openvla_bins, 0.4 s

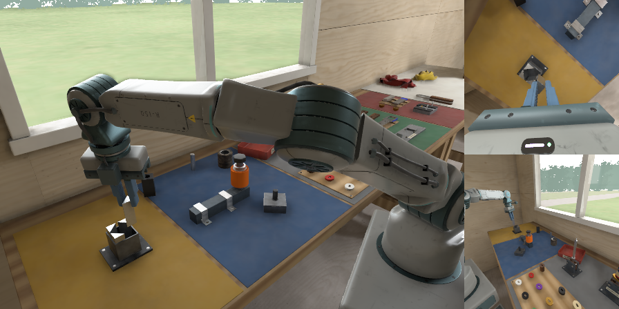R -214 93 637, 3 81 58, 100 1 -7, 15. Base. Camera 1381, -2 -89 -46

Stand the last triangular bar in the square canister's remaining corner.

121 137 116 128 128 128 0 128 128 128
